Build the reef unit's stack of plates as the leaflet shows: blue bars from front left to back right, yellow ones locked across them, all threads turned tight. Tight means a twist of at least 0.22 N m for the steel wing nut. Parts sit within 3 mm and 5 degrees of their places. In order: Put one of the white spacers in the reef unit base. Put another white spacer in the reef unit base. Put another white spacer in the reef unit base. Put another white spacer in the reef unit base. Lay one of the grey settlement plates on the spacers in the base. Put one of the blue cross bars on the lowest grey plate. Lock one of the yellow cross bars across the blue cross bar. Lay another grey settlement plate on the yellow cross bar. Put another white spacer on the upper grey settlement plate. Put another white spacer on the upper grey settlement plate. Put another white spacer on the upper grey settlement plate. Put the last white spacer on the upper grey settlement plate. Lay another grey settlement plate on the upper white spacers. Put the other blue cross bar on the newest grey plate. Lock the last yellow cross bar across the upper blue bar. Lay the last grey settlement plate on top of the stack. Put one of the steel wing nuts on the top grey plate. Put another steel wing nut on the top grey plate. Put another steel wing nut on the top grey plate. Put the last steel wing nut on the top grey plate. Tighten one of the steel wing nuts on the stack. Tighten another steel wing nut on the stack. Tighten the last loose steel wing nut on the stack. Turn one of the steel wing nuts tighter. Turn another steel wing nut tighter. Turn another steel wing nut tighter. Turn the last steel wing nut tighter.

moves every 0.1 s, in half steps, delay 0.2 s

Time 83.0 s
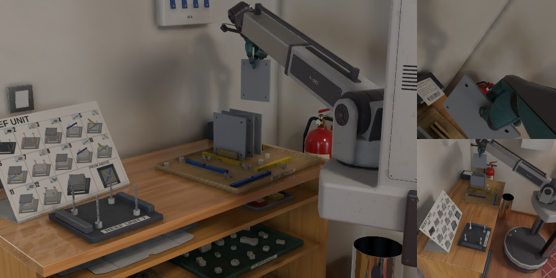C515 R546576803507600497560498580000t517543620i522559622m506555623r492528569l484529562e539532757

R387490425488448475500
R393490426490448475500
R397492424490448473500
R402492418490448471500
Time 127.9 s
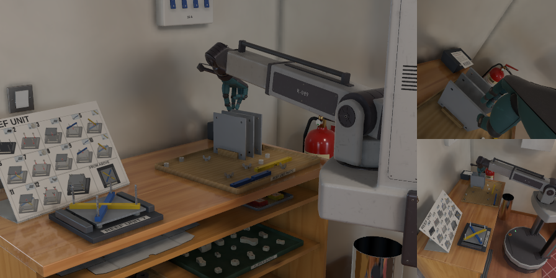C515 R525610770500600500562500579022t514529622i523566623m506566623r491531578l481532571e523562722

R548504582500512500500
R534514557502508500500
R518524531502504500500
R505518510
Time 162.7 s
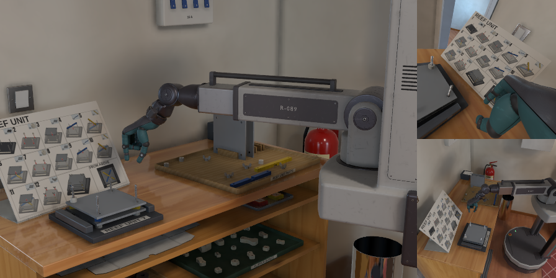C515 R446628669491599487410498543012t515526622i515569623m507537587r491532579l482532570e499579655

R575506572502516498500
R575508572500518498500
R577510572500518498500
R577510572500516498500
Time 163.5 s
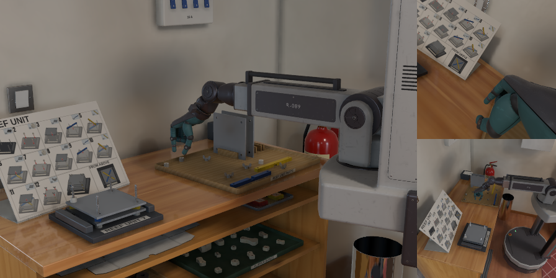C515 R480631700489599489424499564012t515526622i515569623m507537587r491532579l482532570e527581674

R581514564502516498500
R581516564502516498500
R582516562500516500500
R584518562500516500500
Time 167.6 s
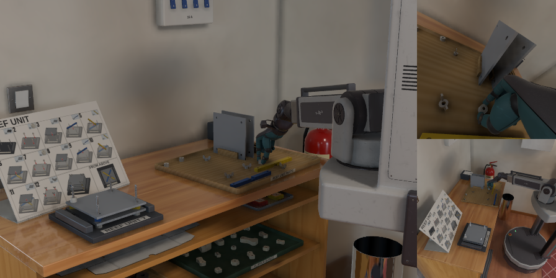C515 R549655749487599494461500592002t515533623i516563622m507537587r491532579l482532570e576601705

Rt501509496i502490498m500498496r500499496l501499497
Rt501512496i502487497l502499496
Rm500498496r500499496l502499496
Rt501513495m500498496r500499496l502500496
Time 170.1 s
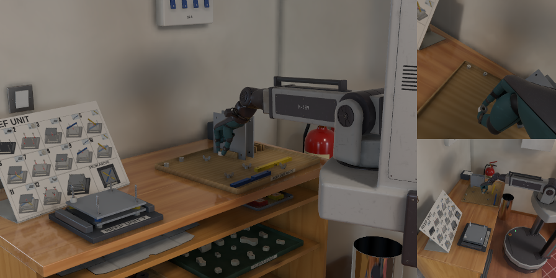C515 R510639724488599491439500579000t515534622i516560622m507533570r492529564l483531556e548588688

R413480435500482502500
R415480433500482502500
R417482432498482502500
R417484428498482502500
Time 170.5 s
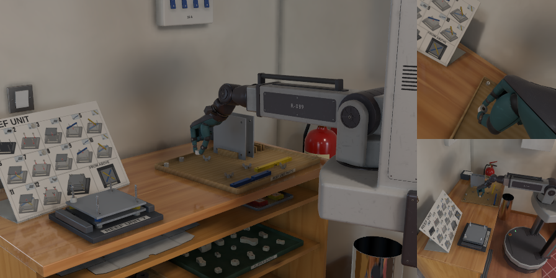C515 R490634710489599490429500571000t515534622i516560622m507533570r492529564l483531556e534584680

R417486428500482502500
R419486426500482502500
R421488426498482502500
R421488424498482502500
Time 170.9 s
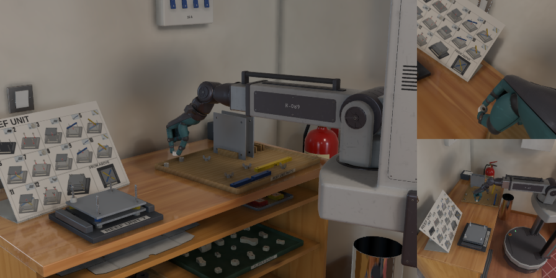C515 R472631694490599489421499561000t515534622i516560622m507533570r492529564l483531556e521581670

R424490422498482502500
R428492420500482500500
R428492418500482500500
R428492418498482502500
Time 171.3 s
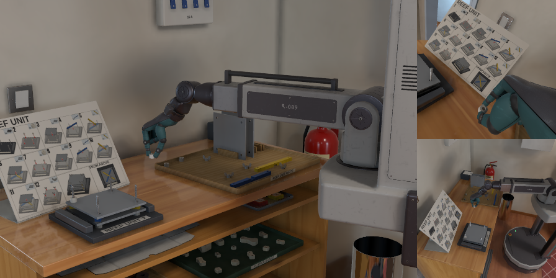C515 R457628679491599487414499551000t515534622i516560622m507533570r492529564l483531556e507579660

R428492418498482502500
R432494423498484502500
R437500429498484502500
R455514453498488502500
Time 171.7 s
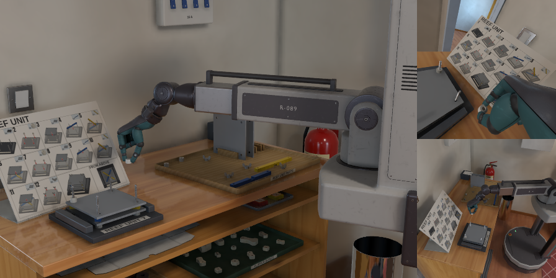C515 R439626659494599486407499537000t515534622i516560622m507533570r492529564l483531556e493577649

R478526478
R492520493
hold
hold
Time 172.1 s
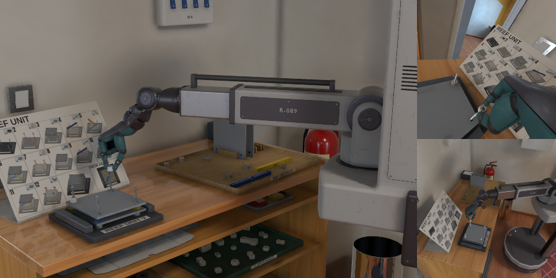C515 R429629647494599485404499529000t515534622i516560622m507533570r492529564l483531556e484579642

hold
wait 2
R502500504
hold
R502500504
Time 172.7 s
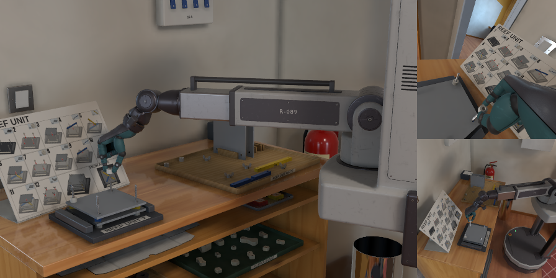C515 R429630647494599485404499529000t515534622i516560622m507533570r492529564l483531556e484580642

hold
hold
R498502502500500498500
R498504502500500496500
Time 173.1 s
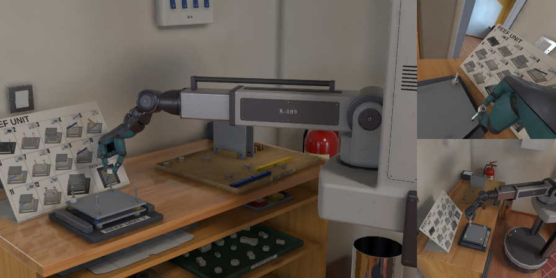C515 R430630647494599485404499529000t515534622i516560622m507533570r492529564l483531556e484580642

R498506502
R500508502
R500510502
R500512502
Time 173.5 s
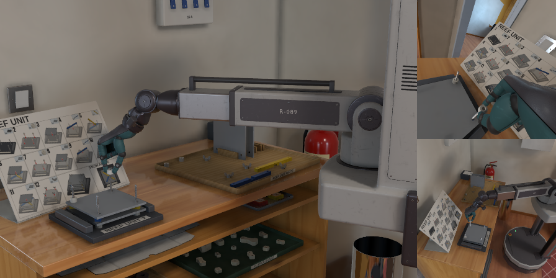C515 R429631647496599485404500529000t515534622i516560622m507533570r492529564l483531556e483581642

R500518502
R500526502
R500536502
R500540502
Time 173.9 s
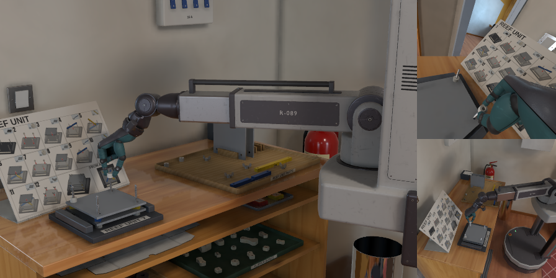C515 R429634647496599485404500529000t515534622i516560622m507533570r492529564l483531556e483583642

R500534502
R500526502
hold
R500504502
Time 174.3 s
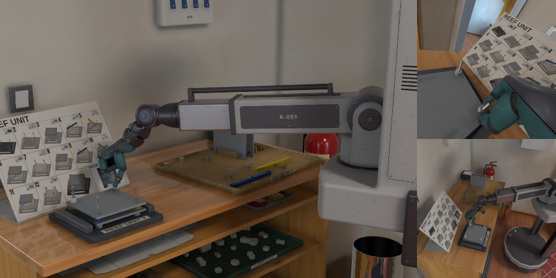C515 R429642647496599485404500529000t515534622i516560622m507533570r492529564l483531556e483590642

hold
hold
Rt500510496i501492498
R500502502t500504499i500497499r500500499
Rt500499500i500501500r500500501l500500501
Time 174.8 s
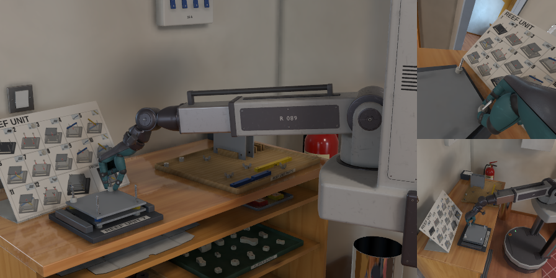C515 R429643647496599485404500529000t515534622i516560622m507533570r492529564l483531556e483591642

Rr499500500l499500500
Rt500499500i500501500r500500499l500500499
Rt500499500i500501500r500500499l501500500
Rt500497500i499503501l501500500
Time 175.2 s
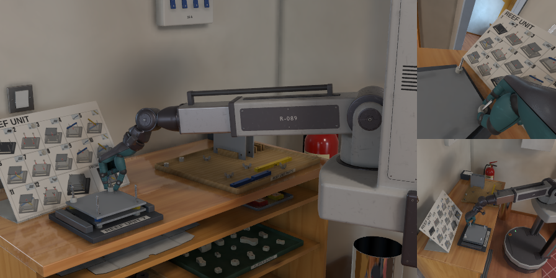C515 R429644647496599485404500529000t515532622i516562622m507533570r492529565l483531557e483591642

Rt500493500i499507501m500500504r500500503l500500502
Rt500493500m500501505l500500509
Rt500496500m500502511r499501509l500500507
Rm500501506l500501509
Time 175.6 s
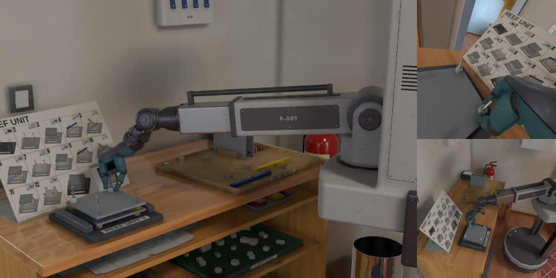C515 R429644647496599485404500529005t515529622i515565623m507533571r492529565l483531556e483591642

R500496502m500501504l500501506
R500476502m500501503r500501503l500501505
R502454504t500501500r500501503l500502504
R507436515500506500500m500501503l500501502
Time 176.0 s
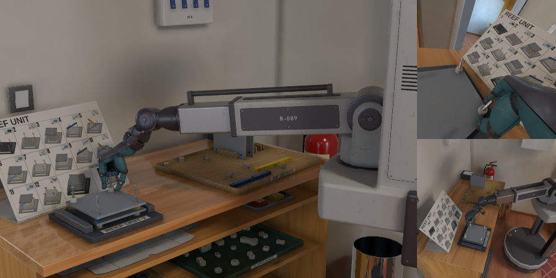C515 R429643647496599485404500529012t515525622i515569623m507534579r492530574l482531566e483591642

R516430533500518498500m499502505r500501502l500501502
R527454564500534498500l500500502
R537486589500546500500
R541502599500552500500
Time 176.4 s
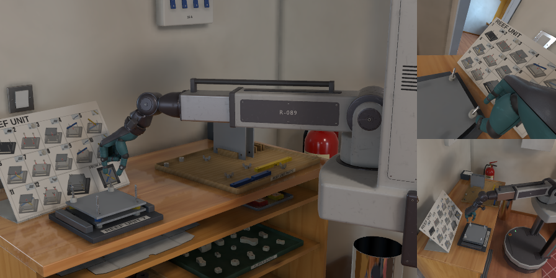C515 R431631651495599485407501536012t515526622i515569623m507535583r492531578l482532569e484580644

R541506601500554500500m500500501
R541506599502552500500
R543508599502552498500
R543510599502554498500
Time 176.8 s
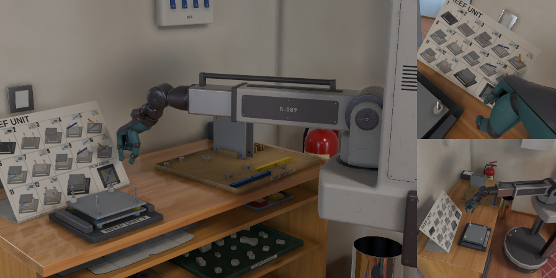C515 R439629671490599487426501567012t515526622i515569623m506537586r492531578l482532570e491579651

R541512599502554498500
R541514599502554498500
R541514599502554498500
R541516599502552500500
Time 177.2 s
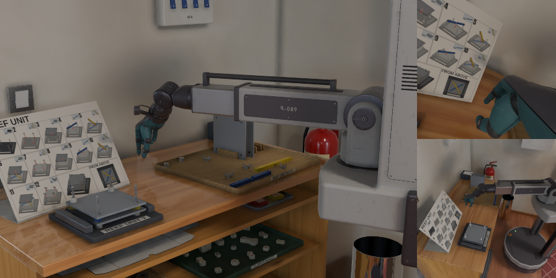C515 R449631693486599493458501591012t515526622i515569623m506537587r492531578l482532570e493580661

R539518599500552500500
R539520599500554498500
R541522599502554498500
R541524597502552498500
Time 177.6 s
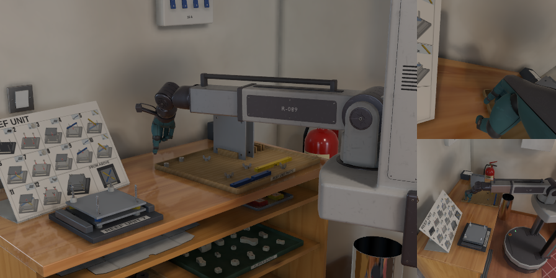C515 R458634714484599499496501600012t515526622i515569623m506537587r492531578l482532570e491583673

R539524597500552498500
R539526597500552498500
R539526597500552498500
R537526591500550498500
